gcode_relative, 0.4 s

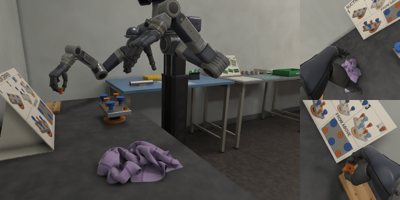R 602 -93 996, 1 -1 -100, 92 39 0, 13, tips 15 31 123, 24 59 125, 6 59 124, -10 43 56, -22 42 51. L 401 432 1141, 0 0 -100, -100 0 0, 96, tips 15 12 123, 21 -106 124, 4 -106 125, -13 -107 122, -28 -104 102. Base. Camera 783 1092 1213, -52 -82 -25, -84 54 0

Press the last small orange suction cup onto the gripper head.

T1 G91 G1 X-50.6 Y78.1 Z10.7 A0.0 B-0.3 C1.2 S0.5
T1 M100 (thumb) 0.0 2.2 -2.0
T1 M100 (index) -0.1 -2.3 -1.2
T1 M100 (middle) -0.7 -2.3 -1.1
